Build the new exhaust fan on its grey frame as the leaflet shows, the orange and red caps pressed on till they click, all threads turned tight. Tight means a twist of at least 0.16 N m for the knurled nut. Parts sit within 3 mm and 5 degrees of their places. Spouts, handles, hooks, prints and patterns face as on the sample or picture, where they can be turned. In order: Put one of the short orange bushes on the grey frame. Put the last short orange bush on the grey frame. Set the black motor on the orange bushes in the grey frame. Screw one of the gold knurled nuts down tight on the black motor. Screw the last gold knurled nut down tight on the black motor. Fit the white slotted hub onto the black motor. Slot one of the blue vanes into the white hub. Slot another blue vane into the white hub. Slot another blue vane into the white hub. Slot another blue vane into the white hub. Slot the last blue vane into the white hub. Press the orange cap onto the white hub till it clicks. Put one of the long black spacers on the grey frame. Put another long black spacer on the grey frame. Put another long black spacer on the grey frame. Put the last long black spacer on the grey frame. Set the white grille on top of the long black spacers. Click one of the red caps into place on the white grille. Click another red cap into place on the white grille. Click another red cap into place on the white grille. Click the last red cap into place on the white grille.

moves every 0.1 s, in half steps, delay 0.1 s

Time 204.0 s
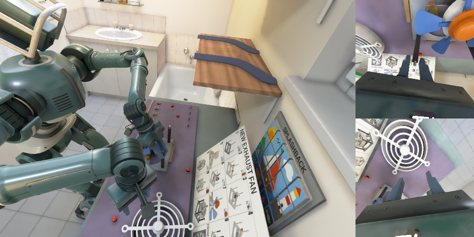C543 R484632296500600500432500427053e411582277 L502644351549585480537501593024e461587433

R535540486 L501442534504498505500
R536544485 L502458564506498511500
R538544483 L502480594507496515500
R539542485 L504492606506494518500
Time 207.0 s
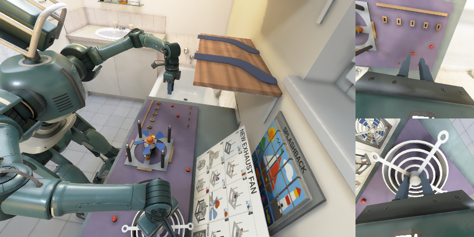C543 R499658289501600501432501426027e425594284 L501630440500600500523500597024e451583494

R500500500500500500500
hold
R500498500
R500480500
R500456500
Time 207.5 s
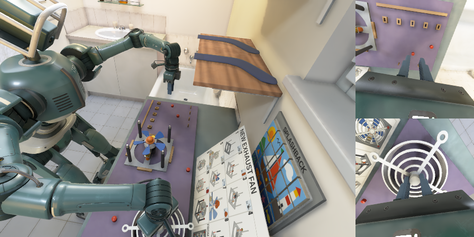C543 R499657289500600501432501427026e425594284 L501630440500600500523500597024e451583494

R501432502
R501418504
R496416521500496500500
R492422539500492500500e492456509
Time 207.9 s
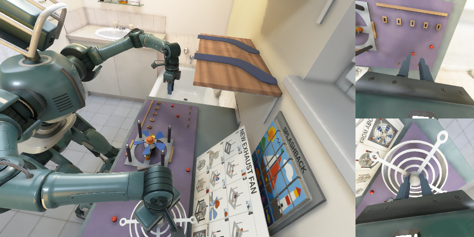C543 R499642290501600501432501427026e424588285 L501630440500600500523500597024e451583494

R486438567500486500500e495460509
R482456590500480500500
R479468600500480500500
R479472603500480500500
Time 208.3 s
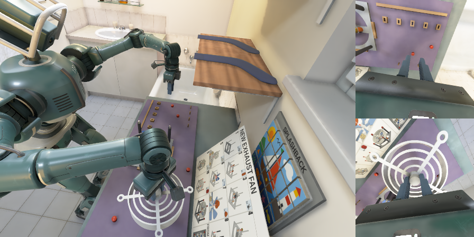C543 R496630306501600500442501419026e423581286 L501630440500600500523500597024e451583494

R479476603501478502500
R480476602501478502500
R479476603500480500500
R479474603500480500500
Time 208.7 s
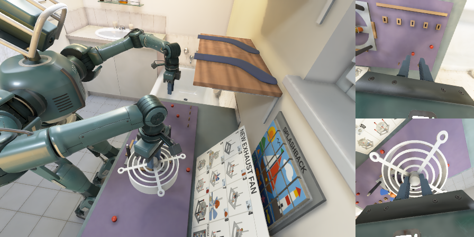C543 R491624329501600500456500410026e425577291 L501630440500600500523500597024e451583494

R479474603500478500500
R479476603501478502500e521474547
R479478603501480502500
R479482600500480500500
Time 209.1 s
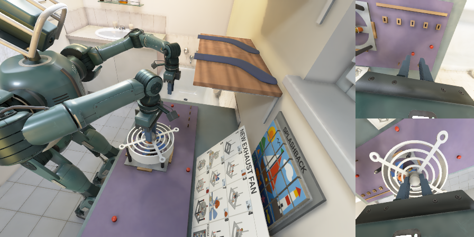C543 R486619352500600500471500404026e430572300 L501630440500600500523500597024e451583494

R482500585502482499500
R487520561502488499500
R493536536500494500500
R496546518500496500500
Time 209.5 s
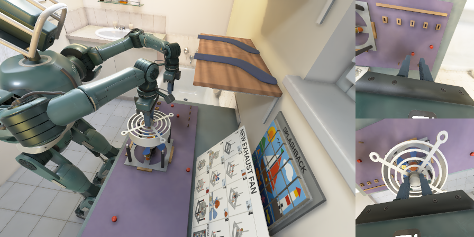C543 R482622369501600500482500402026e435571310 L501630440500600500523500597024e451583494

R498552507
R498550501
R498548501
R500538500
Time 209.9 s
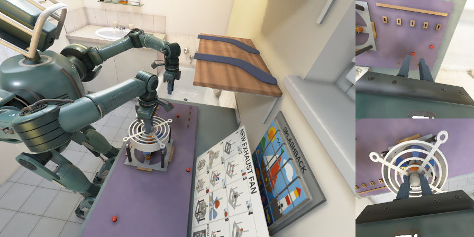C543 R482632370501600500483500401026e437574310 L501630440500600500523500597024e451583494

R500520500
R499506498
hold
hold
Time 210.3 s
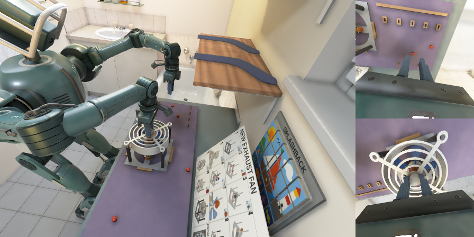C543 R482636370501600500483500401026e438577309 L501630440500600500523500597024e451583494

hold
R503500500
R503502500500498500500
R502504499
R500506500
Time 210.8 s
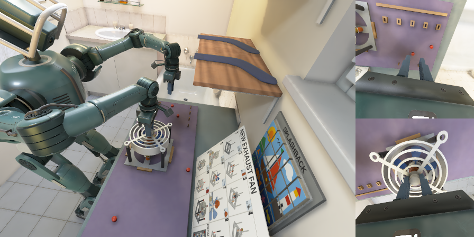C543 R482637370501600500484500401026e438577309 L501630440500600500523500597024e451583494

R500508500
R500508500
R500508500
R500510500
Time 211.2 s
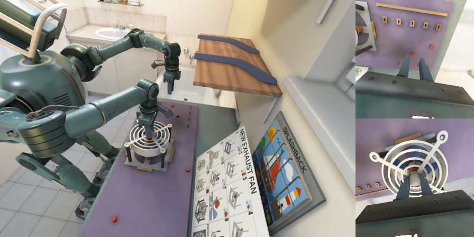C543 R482639370501600500484500401026e438578309 L501630440500600500523500597024e451583494

R500510500
R500508500501500502510
R500504500
hold
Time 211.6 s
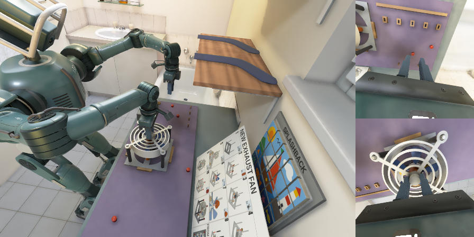C543 R483641370500600501484501401031e439579309 L501630440500600500523500597024e451583494

hold
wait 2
R500482500500500500497
R499462496
R493452475
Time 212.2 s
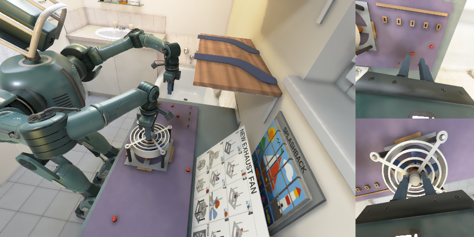C543 R482639370500600501484501401033e438578309 L501630440500600500523500597024e451583494

R485458448
R477484424e459488441
R473512410
R472526402
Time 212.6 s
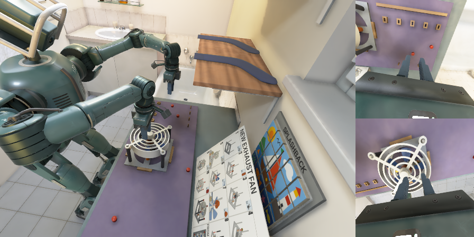C543 R479632360500600501484501401033e432575300 L501630440500600500523500597024e451583494

R472528402
R472528402
R471528404497498500500
R471526404
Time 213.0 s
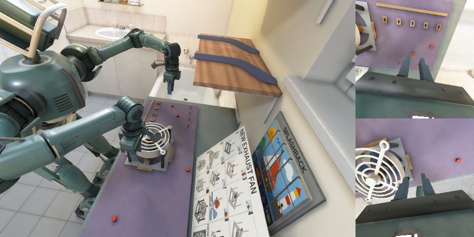C543 R473638338500600501484501401033e420580284 L501630440500600500523500597024e451583494

R472526402
R473528404e433524456
R472528405e432522462
R473532410
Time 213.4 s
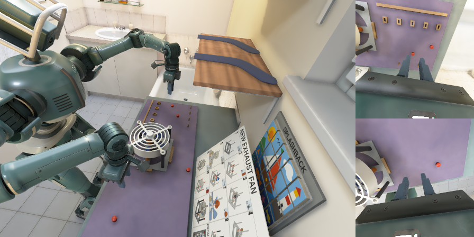C543 R467644316501600500485500401033e405586273 L501630440500600500523500597024e451583494

R475540416
R485550441
R490558465
R495554484
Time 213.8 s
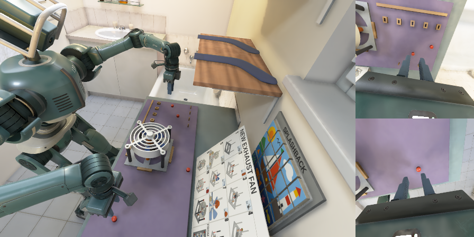C543 R462654298501600500485500401033e393594267 L501630440500600500523500597024e451583494

R499542496
R500524500
hold
hold
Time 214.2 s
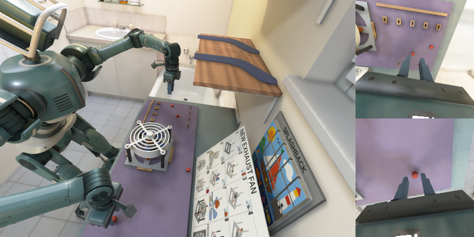C543 R462662296500600500485500401033e393596266 L501630440500600500523500597024e451583494

hold
R498512501
R498524501
R500528500
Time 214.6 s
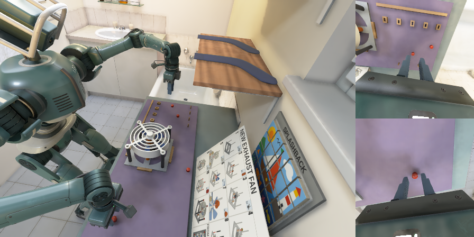C543 R461664296501600499485500401033e393596266 L501630440500600500523500597024e451583494

R500524500500500500467
R500516500
R500508500
hold
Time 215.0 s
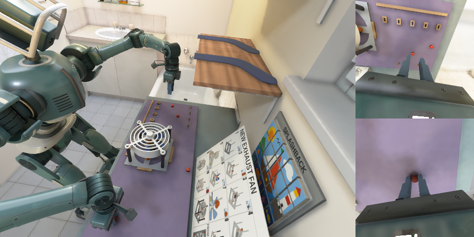C543 R462668296500600500485500401016e394597266 L501630440500600500523500597024e451583494

hold
R500484500
R500462503
R501440514e496476501
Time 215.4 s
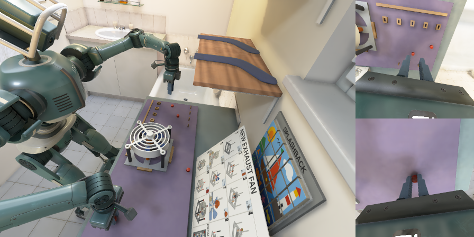C543 R461666296500600500485500401015e394597266 L501630440500600500523500597024e451583494

R501432530
R502436554
R502448577
R502458590
